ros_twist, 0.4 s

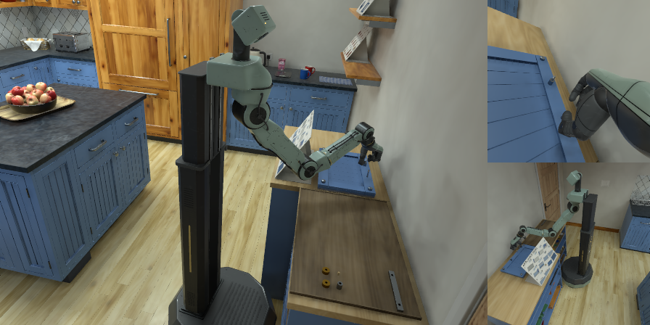R 569 543 107, -1 7 -100, 60 80 5, 15, tips 22 32 129, 23 80 130, 8 52 89, -13 48 79. Base. Camera 421 -1133 912, -26 84 -48, 94 33 6

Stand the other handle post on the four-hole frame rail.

twist: {linear: {x: -0.017, y: -0.243, z: 0.001}, angular: {x: 0.01, y: 0.00, z: -0.45}}
gripper: {position: 0.015}
thumb: {thumb_x: 0.000, thumb_y: 0.000, thumb_z: 0.000}
index: {index_x: 0.000, index_y: 0.000, index_z: 0.000}
middle: {middle_x: 0.000, middle_y: 0.000, middle_z: 0.003}
ring: {ring_x: 0.000, ring_y: 0.000, ring_z: 0.000}
cmd_vel: {linear: {x: 0.000, y: 0.000}, angular: {z: 0.000}}
